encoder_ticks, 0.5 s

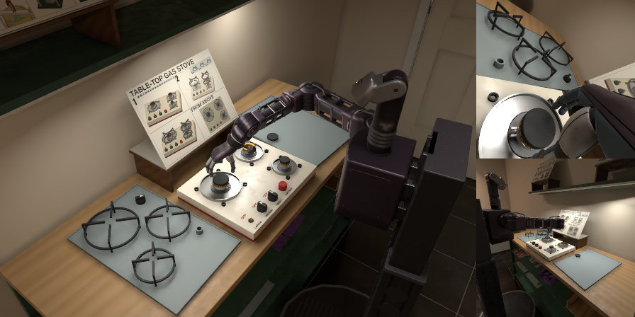R joints 86 36 -94 101 67 -52 33, 538 -24 920, 0 0 -100, 76 65 0, 65, tips 13 1 105, 20 78 105, 5 78 105, -8 34 55, -18 33 49. Torso joints 634. Base. Camera -11 914 1873, 35 -69 -64, -89 -46 0
3030,2455,977,3195,2807,1462,2419,65,13,1,105,20,78,105,5,78,105,-8,34,55,-18,33,49,634,0,0,2048

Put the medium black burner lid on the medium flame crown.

3050,2653,965,3248,2890,1499,2284,55,13,5,105,20,75,105,5,75,105,-8,34,55,-18,32,50,632,0,0,2048
